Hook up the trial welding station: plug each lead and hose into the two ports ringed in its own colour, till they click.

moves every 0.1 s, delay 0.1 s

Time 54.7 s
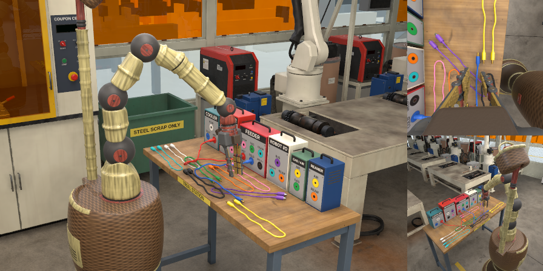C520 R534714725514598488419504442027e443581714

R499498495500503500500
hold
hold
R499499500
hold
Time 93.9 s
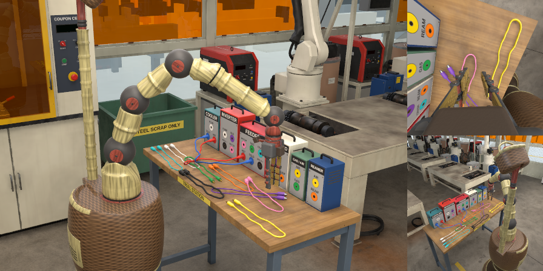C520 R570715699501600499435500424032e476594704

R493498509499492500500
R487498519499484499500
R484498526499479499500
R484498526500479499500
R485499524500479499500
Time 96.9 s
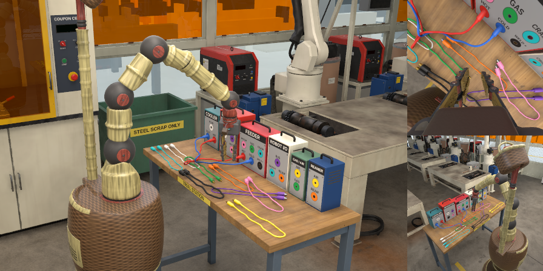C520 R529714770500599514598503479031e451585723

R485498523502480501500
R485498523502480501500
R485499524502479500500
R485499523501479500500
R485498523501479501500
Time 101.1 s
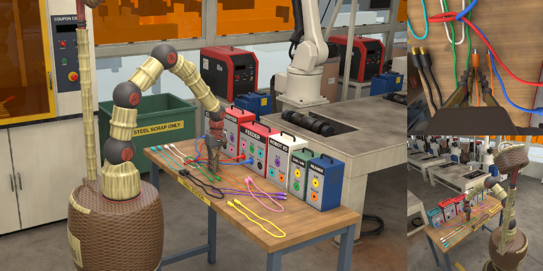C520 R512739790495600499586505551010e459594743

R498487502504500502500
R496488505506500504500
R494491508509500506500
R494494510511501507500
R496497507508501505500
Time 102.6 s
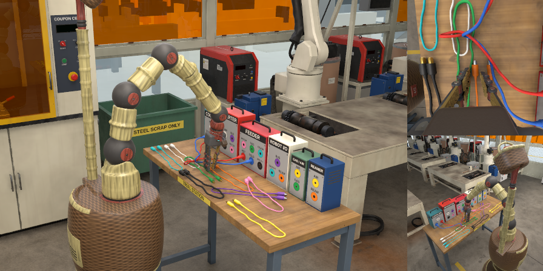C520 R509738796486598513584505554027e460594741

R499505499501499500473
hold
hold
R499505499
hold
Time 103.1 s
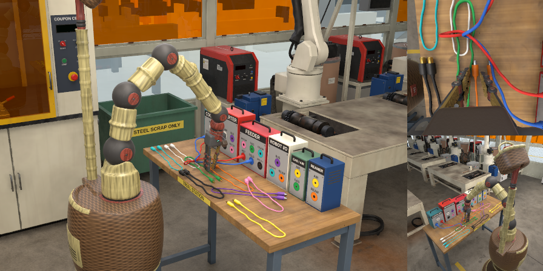C520 R508738795486598512584506554024e460595742

hold
hold
hold
hold
hold
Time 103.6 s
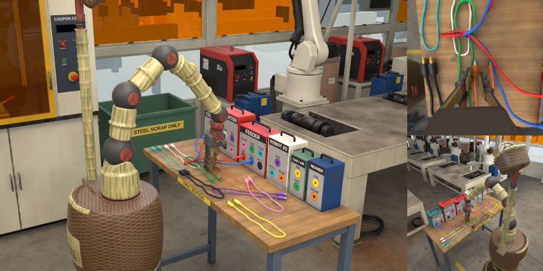C520 R508738795485598512584506554016e460595742

hold
hold
R502502501
R503492499
R504481497
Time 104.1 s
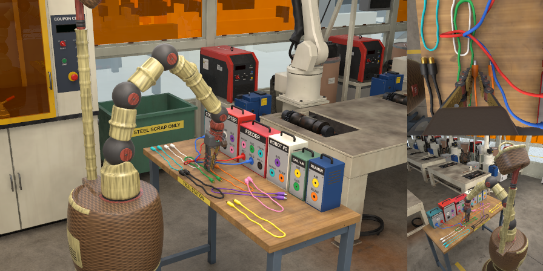C520 R508738795485598512584506554016e461595742

R504470494
R503468493
R501479495
R500492498
hold
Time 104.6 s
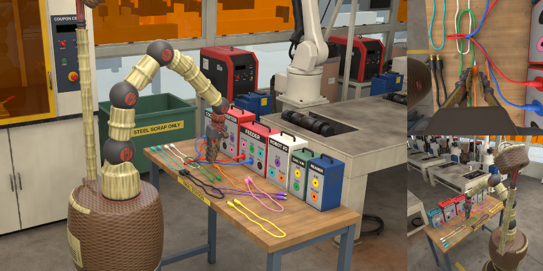C520 R510727794486598514584504554016e456590737

hold
hold
hold
R499490497500502500500
R499482496500503500500
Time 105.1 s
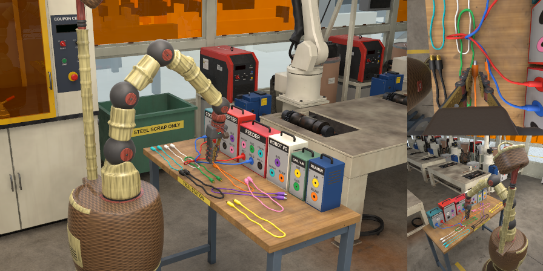C520 R510727794486598513584504554016e456590737

R498470494500505499500
R497463493500507500500
R498452491500509500500
R498445490500511500500
R499441487500512500500
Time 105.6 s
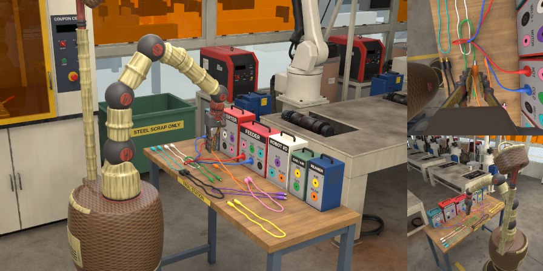C520 R509710791489598515590503544016e447584730

R501443484499512500500
R506450479499512500500
R512458475500512500500
R518469467500513501500
R524477461499513500500
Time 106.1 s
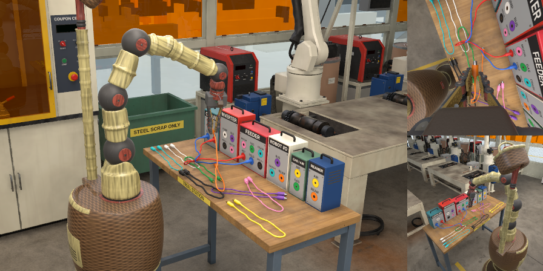C520 R513683780493598517598503521016e434577718

R529488456499512500500
R532495453499512499500
R534500451499512499500
R534501450499511499500
R534501450499511499500
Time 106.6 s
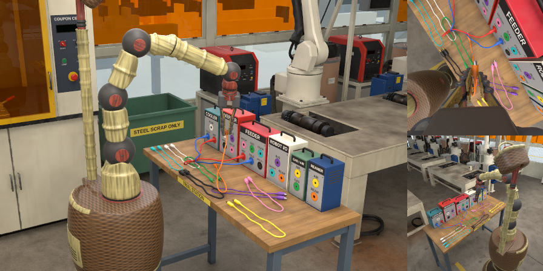C520 R528681759496598518600503502016e436577714

R535501450499511499500
R535502450499512499500
R534502451499512499500
R534502451499512499500
R534501451498511499500
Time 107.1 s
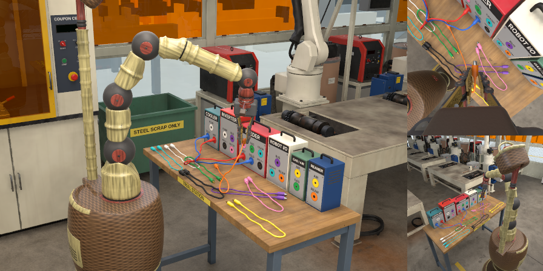C520 R545682734500598518598503482016e445579711

R534502451498511499500
R534502451499511499500
R534502452499512499500
R534501452499512499500
R533501452499512499500
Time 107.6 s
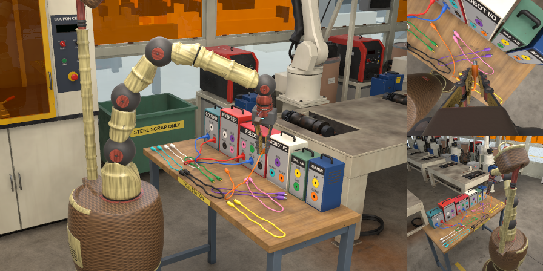C520 R563683709504598517592503462016e458583705

R533501452499511499500
R533502453499511499500
R533504455498512499500
R531510461498513499500
R529518470499513499500
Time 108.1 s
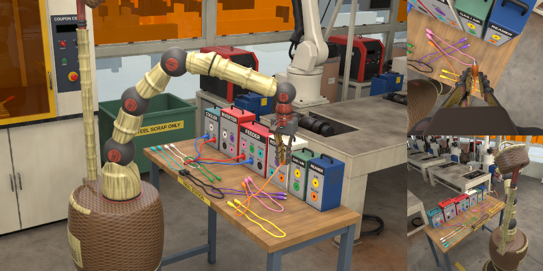C520 R580685685507599515583502444016e473591696

R524527483499513499500
R519534495499513499500
R514542508499513498500
R511547517499512499500
R510549523499511499500
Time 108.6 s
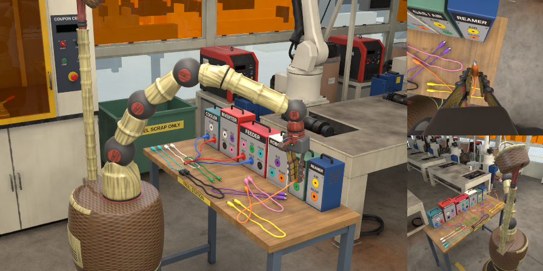C520 R591702680511599512568501426016e484600692

R510546525499509499500
R511541523500506499500
R513534520500505499500
R514525517
R514517514
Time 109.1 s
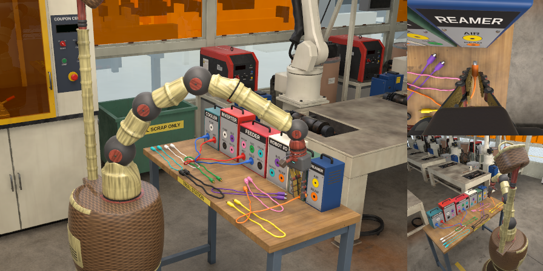C520 R598723691512599509557500418016e493608696

R511508511500501499500
R508503508
R505499505
R503498503
hold
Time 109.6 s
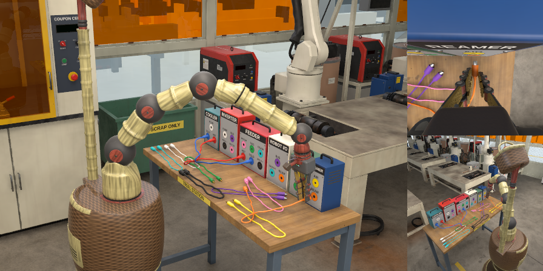C520 R603727695513599509556500417016e499614699

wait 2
R498498500
hold
R498498501
R498498502
hold
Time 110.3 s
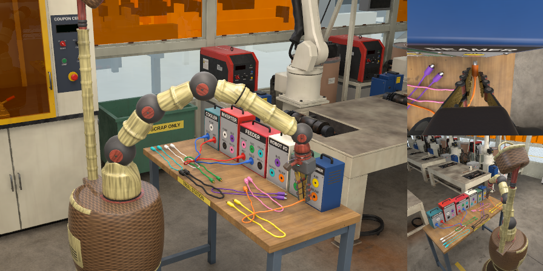C520 R604727696513599509556500417016e499614699

hold
R498498500
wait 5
R502498503500500501500
R505498505
R507498506499500501500
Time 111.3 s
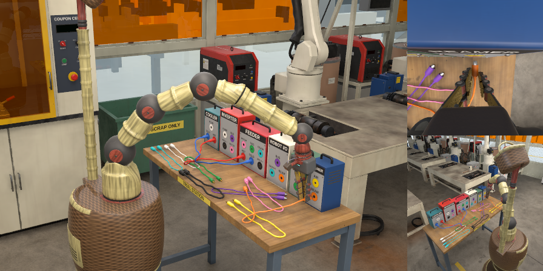C520 R604727696512599509556500417016e499614699

R506497506
R506497505500500499500
R506497504
R505497503501500498500
hold
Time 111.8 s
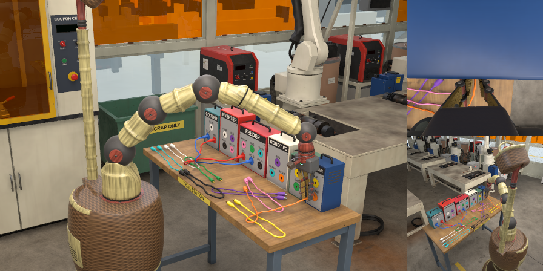C520 R607727698511599508556500417016e502617700

R503498502
hold
hold
R500498501
R498499500500500499510
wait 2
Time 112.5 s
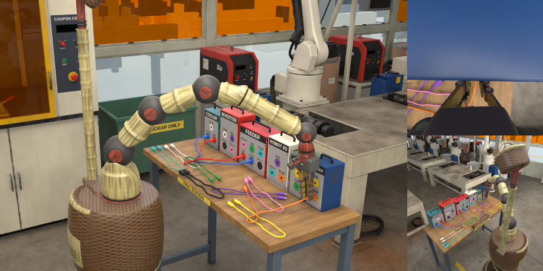C520 R607728698512599508557500418015e502617700

hold
hold
hold
hold
hold
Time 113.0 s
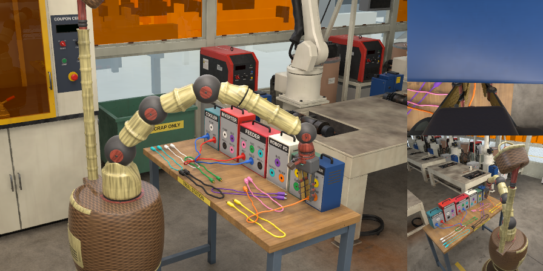C520 R607728698512599509557500418026e502617700

hold
hold
R498502501502503496500
R497505500504505493474
R496503500503504494500
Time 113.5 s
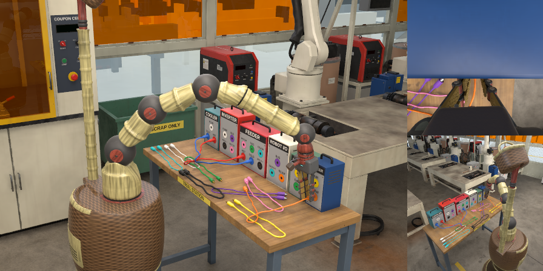C520 R607729698515598510554500416026e501616700

hold
hold
R499500500
hold
hold
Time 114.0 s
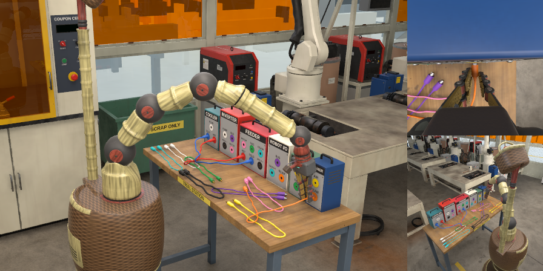C520 R607730698519597511553499415017e499615699

hold
hold
Re507502499
hold
hold
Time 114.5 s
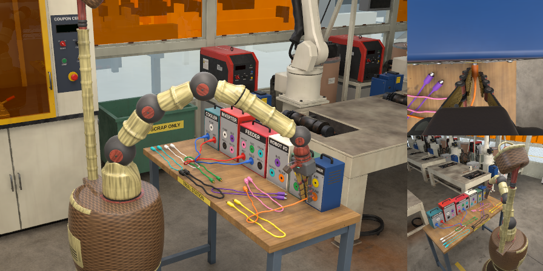C520 R607730698519597511553499415016e499614699

hold
hold
R492498496
R487498493500500500500
R487498493
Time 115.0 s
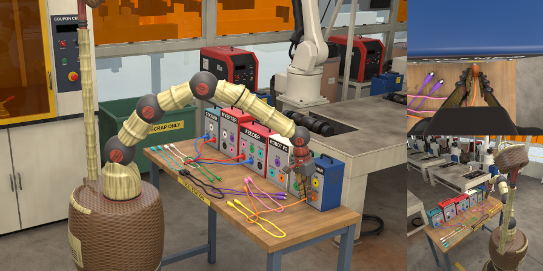C520 R606730698520597511553499415015e499614699

hold
hold
hold
hold
hold
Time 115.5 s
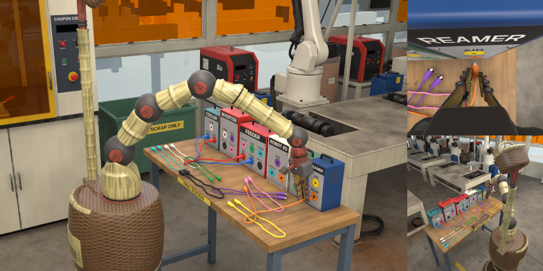C520 R604730696519598511553500415015e497612698

hold
hold
hold
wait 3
R499497501
hold
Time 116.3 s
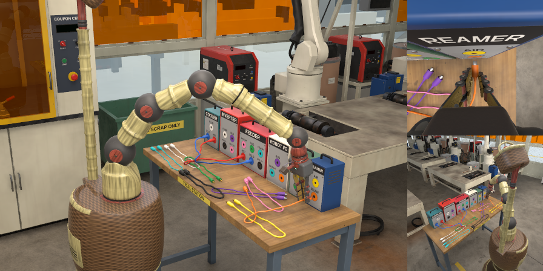C520 R603730696519597511553499415015e497612698

hold
hold
R502497502500499501500
R506497505499498501500
R508497506
R507499505
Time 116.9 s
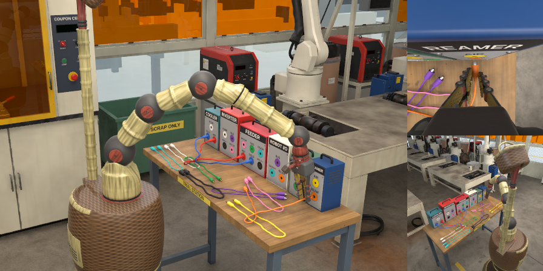C520 R605729697518598511554500416015e499613699

R504497503
hold
hold
R506497504501500498500
R510496505501500497500
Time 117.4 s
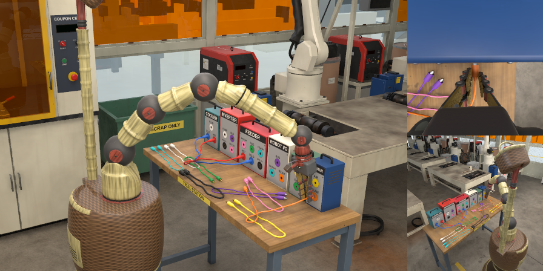C520 R606730698517598511554500416015e500615699

R513495506501500496500
R516494507501501495500
R515493507
R514492506
hold
